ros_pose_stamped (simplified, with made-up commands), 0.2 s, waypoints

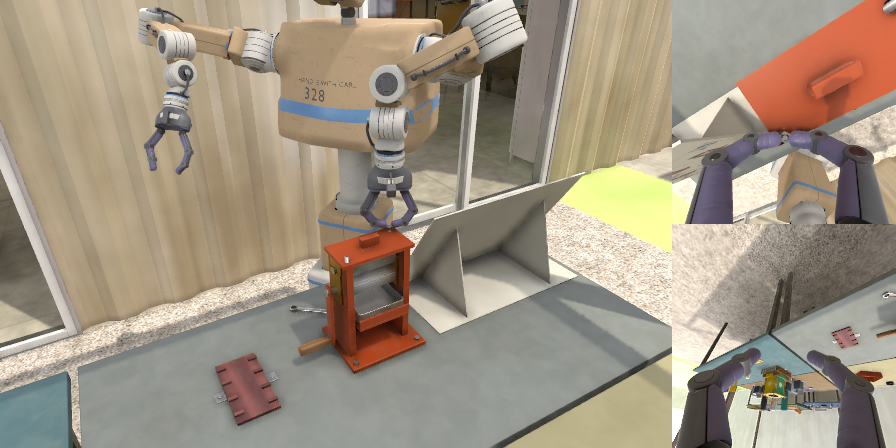R 401 -334 337, 53 7 -84, -24 97 -7, 54, tips 0 -35 146, 0 35 146. L 351 249 262, 0 1 -100, 45 -89 -1, 7, tips 0 13 130, 0 -11 131. Base. Camera 1208 592 788, -76 -42 -49, -46 89 -5
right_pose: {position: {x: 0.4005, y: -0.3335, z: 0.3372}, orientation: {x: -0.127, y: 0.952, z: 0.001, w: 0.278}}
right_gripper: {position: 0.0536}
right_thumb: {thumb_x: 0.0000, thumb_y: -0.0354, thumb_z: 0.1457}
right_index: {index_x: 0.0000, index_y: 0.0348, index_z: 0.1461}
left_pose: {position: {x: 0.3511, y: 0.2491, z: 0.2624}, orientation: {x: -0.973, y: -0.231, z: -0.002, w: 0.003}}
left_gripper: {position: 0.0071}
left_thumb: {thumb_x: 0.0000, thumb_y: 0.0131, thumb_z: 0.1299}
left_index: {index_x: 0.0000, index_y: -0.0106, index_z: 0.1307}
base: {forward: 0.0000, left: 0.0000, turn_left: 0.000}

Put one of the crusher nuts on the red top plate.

right_pose: {position: {x: 0.4004, y: -0.3336, z: 0.3373}, orientation: {x: -0.127, y: 0.952, z: 0.001, w: 0.278}}
right_gripper: {position: 0.0542}
right_thumb: {thumb_x: 0.0000, thumb_y: -0.0352, thumb_z: 0.1457}
right_index: {index_x: 0.0000, index_y: 0.0358, index_z: 0.1461}
left_pose: {position: {x: 0.3507, y: 0.2476, z: 0.2613}, orientation: {x: -1.000, y: 0.019, z: -0.002, w: 0.003}}
left_gripper: {position: 0.0000}
left_thumb: {thumb_x: 0.0000, thumb_y: 0.0035, thumb_z: 0.1241}
left_index: {index_x: 0.0000, index_y: 0.0055, index_z: 0.1216}
